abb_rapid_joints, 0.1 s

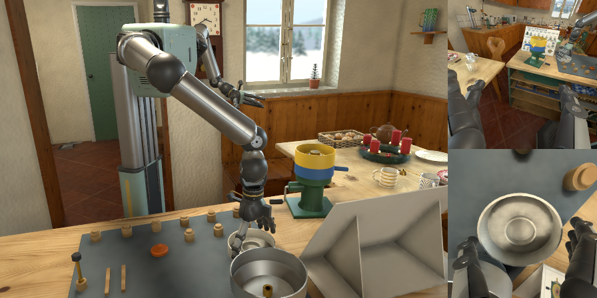R joints 82 46 -123 73 -51 6 48, 540 -405 50, -1 0 -100, 31 95 0, 126, tips 0 -86 139, 23 84 141, 0 84 141, -23 84 141. L joints 48 116 -123 119 40 43 150, 294 421 292, 75 -61 -27, -63 -78 1, 126, tips 0 74 145, 23 -103 129, 0 -73 147, -23 -102 129. Torso joints 927. Base. Camera 750 -1196 607, -33 89 -31, 94 34 -2
T_ROB_R: MoveAbsJ [81.6,46.0,-123.5,72.6,-50.5,5.6,48.1], vmax, fine, tool0;
T_ROB_R: g_MoveTo 126.1;
T_ROB_R: Set_thumb [0.0,-86.1,138.7];
T_ROB_R: Set_index [23.0,83.9,140.6];
T_ROB_R: Set_middle [0.0,84.1,140.7];
T_ROB_R: Set_ring [-23.0,83.6,140.6];
T_ROB_L: MoveAbsJ [47.7,115.6,-122.7,118.8,39.9,42.7,149.5], vmax, fine, tool0;
T_ROB_L: g_MoveTo 126.1;
T_ROB_L: Set_thumb [0.0,74.4,145.1];
T_ROB_L: Set_index [23.0,-102.5,129.0];
T_ROB_L: Set_middle [0.0,-72.9,146.6];
T_ROB_L: Set_ring [-23.0,-102.2,129.2];
Set_torso [926.5];
Set_base [0.0,0.0,0.0];

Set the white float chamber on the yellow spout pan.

T_ROB_R: MoveAbsJ [81.0,46.0,-123.3,72.5,-49.9,5.0,48.5], vmax, fine, tool0;
T_ROB_R: g_MoveTo 125.8;
T_ROB_R: Set_thumb [0.0,-86.2,138.8];
T_ROB_R: Set_index [23.0,84.1,140.5];
T_ROB_R: Set_middle [0.0,83.6,140.8];
T_ROB_R: Set_ring [-23.0,83.6,140.5];
T_ROB_L: MoveAbsJ [47.7,115.7,-122.8,118.8,40.0,42.8,149.5], vmax, fine, tool0;
T_ROB_L: Set_thumb [0.0,74.4,145.0];
T_ROB_L: Set_index [23.0,-101.7,129.9];
T_ROB_L: Set_middle [0.0,-72.8,146.7];
T_ROB_L: Set_ring [-23.0,-101.8,129.5];
Set_base [0.1,0.0,0.0];
